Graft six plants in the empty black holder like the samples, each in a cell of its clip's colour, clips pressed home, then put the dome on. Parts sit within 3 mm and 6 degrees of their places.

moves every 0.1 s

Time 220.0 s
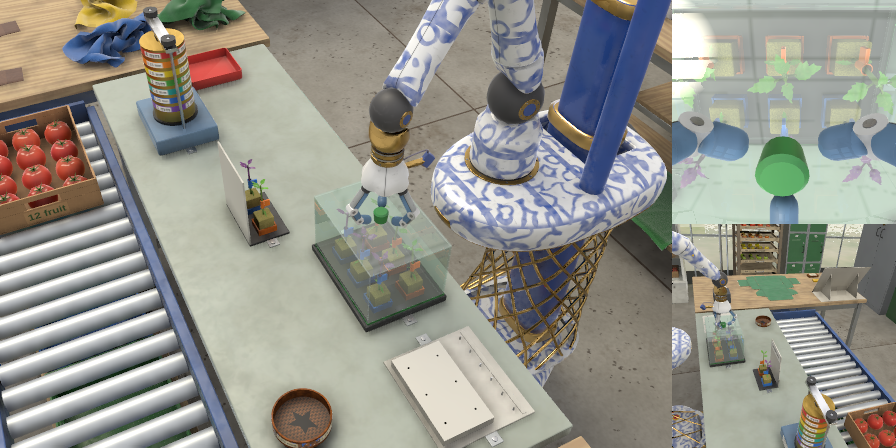C545 R522734495498600501493501400046t500469632i527515632m473516632e570620535

R507455504
R512459506
R517470508
R519482509
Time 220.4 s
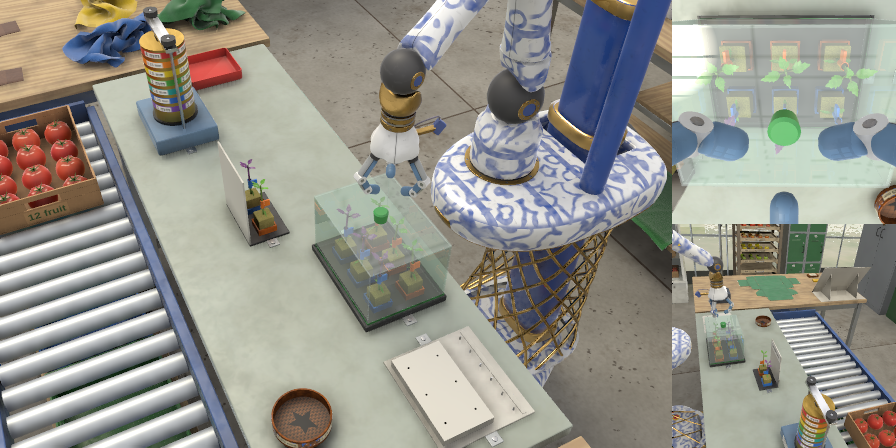C545 R527718497497600501493500400046t500469632i527515632m473516632e584618541

R512492506
R505497503
hold
R500500500
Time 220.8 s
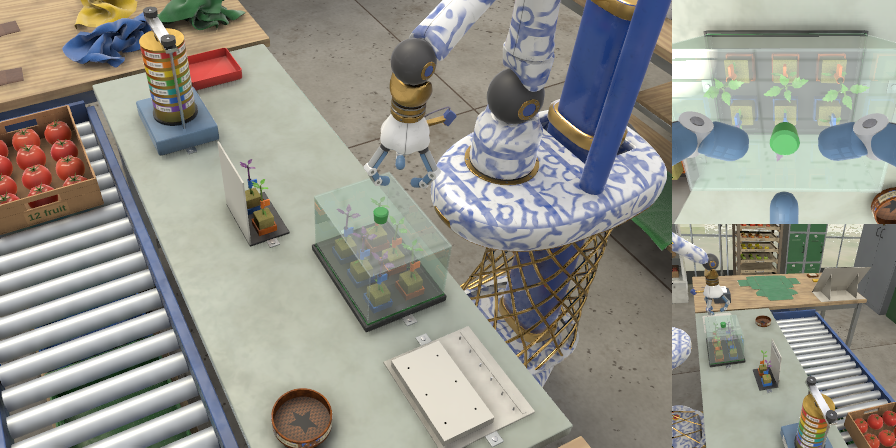C545 R530716499498600501493501400046t500469632i527515632m473516632e589617542

hold
hold
hold
hold
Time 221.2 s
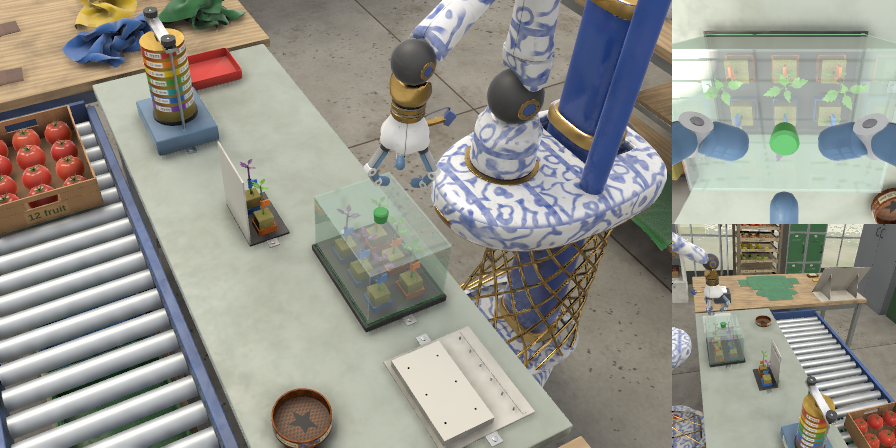C545 R530716499498600501493501400046t500469632i527515632m473516632e588617542

hold
hold
hold
hold
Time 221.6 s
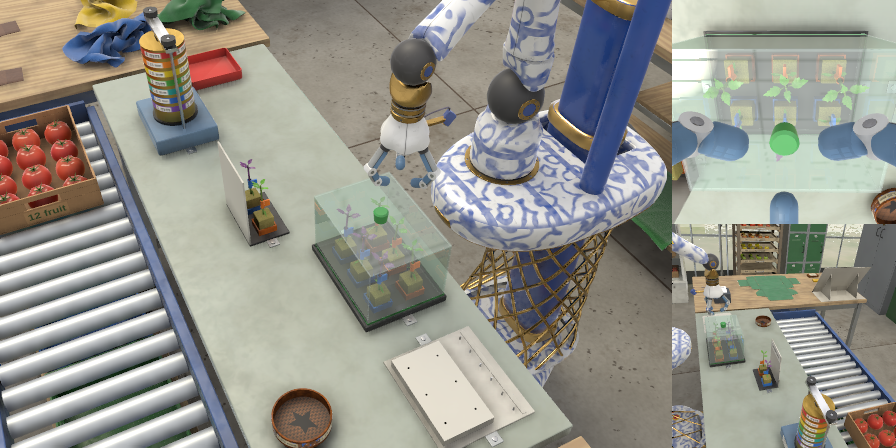C545 R530716499498600501493501400046t500469632i527515632m473516632e588617542

hold
hold
hold
hold
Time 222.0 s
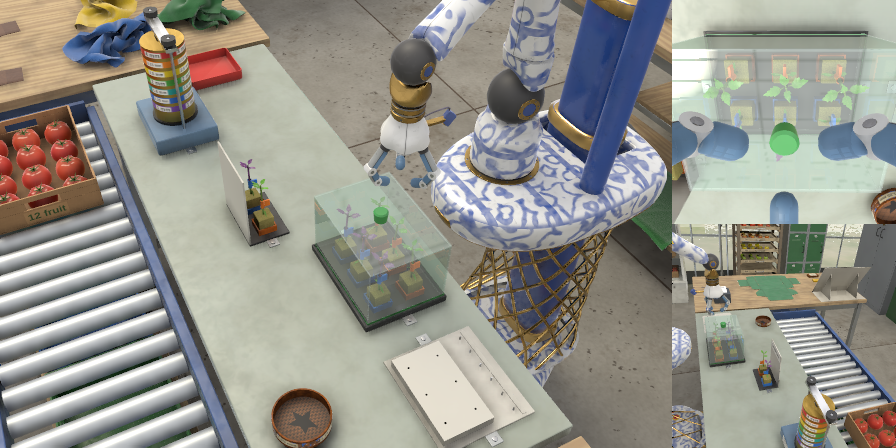C545 R530716499498600501493501400046t500469632i527515632m473516632e588617542

done
